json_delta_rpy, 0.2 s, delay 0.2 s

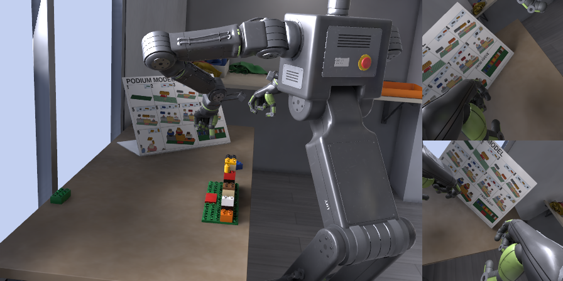R 348 34 894, -1 1 -100, 93 37 0, 26, tips 17 18 107, 16 76 108, 6 43 74, -10 40 66, -21 39 59. L 348 245 822, 0 0 -100, -98 19 0, 26, tips 16 -19 106, 16 -76 108, 6 -43 74, -10 -40 66, -22 -39 60. Base. Camera -1191 972 1293, 87 -42 -27, -41 -91 6

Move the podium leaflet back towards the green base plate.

{"right": {"position": {"x": -1.0, "y": 2.5, "z": 0.3}}, "left": {"position": {"x": -0.9, "y": 2.2, "z": -0.4}}, "base": {"forward": -0.4, "left": 0.6, "turn_left": 0.1}}
